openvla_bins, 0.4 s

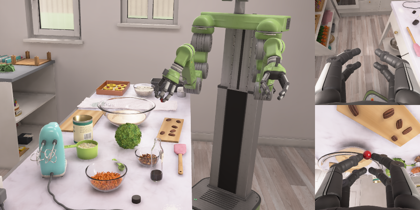R 15 -39 1632, -49 87 6, 38 28 -88, 16, tips 18 -16 147, 18 16 147, -18 9 145, -18 -9 145. L 496 -45 1395, -16 88 -45, -98 -9 18, 31, tips 18 24 147, 18 -23 147, -18 -24 147, -18 23 147. Base. Camera 1519, 3 -95 -30

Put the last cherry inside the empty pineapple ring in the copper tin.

85 92 215 126 162 142 2 128 128 128 128 128 128 128 128 128 128 128 128 128 128 128 128 128 128 62 128 128 128 128 128 128 128 128 128 128 128 128 128 128 128
